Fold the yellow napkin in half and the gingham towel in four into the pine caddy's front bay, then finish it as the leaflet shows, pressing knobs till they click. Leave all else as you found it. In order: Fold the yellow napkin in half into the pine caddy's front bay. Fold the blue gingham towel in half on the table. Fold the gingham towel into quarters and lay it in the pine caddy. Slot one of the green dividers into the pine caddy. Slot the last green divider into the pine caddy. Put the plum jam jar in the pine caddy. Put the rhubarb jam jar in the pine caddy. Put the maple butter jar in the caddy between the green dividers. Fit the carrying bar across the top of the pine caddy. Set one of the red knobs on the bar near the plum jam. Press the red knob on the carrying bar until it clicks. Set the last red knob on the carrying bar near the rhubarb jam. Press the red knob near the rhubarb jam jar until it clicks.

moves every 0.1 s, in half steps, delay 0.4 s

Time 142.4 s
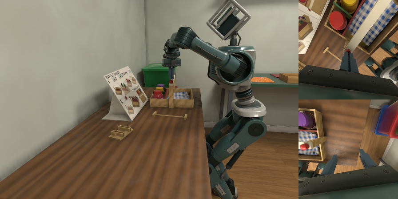C517 R553558678500600500488500599068e625523684 L533563560500600500598500519003e540499485

hold
L500520500
L500530500
hold
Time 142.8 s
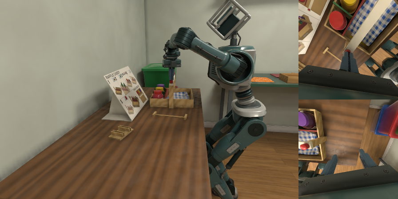C517 R553558677500600500488500599068e625523684 L533564560499600500598501519003e540500485

L500530500
hold
hold
hold
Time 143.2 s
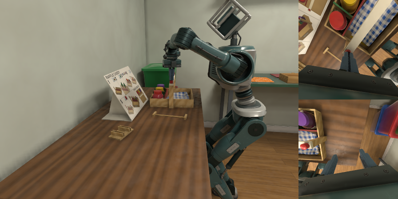C517 R554558677499600500488500599068e626523684 L533564560498600500598502519003e540500485

L499524498
L498498490499498498500
L493470475499494498540
L483452447502486499540e521484446
L476450422502480499540e528486426
L473460408500476500534e530496419
L472466406499476498500e531504421
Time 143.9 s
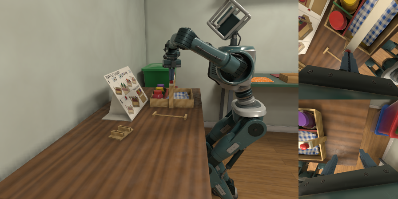C517 R553558678500600500488500599068e626523684 L533562558499600499598501521007e540500483

L470466406500476500500e532508425
L471466408500476500500e535510432
L472468412500478500500e534512441
L477472423498480501500e529512451
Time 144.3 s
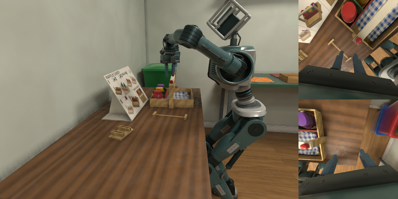C517 R553558678500600500488500599068e626523684 L528554542499600500594501534039e547498466

L485484452498488501500e516506473
L494494483
hold
hold
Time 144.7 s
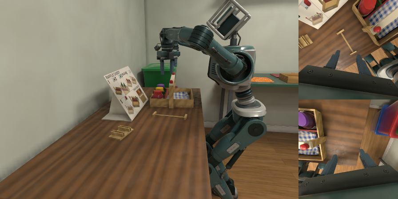C517 R553558678500600500488500599068e626523684 L522547523500600501587500549050e554501453

hold
hold
hold
hold
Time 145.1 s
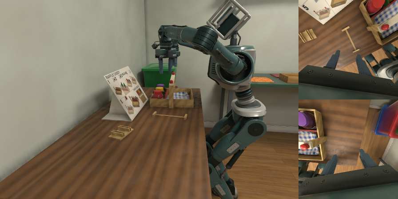C517 R553558678500600500488500599068e626523684 L521545519499600500585501552050e554501452

hold
hold
hold
hold
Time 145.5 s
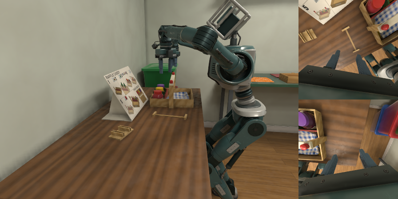C517 R553558678500600500488500599068e626523684 L521545519499600500585501552050e554501452

hold
hold
hold
hold
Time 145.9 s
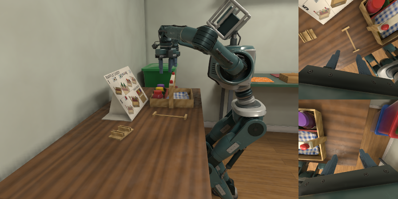C517 R553558678500600500488500599068e626523684 L521545519499600500585501552050e554501452

done
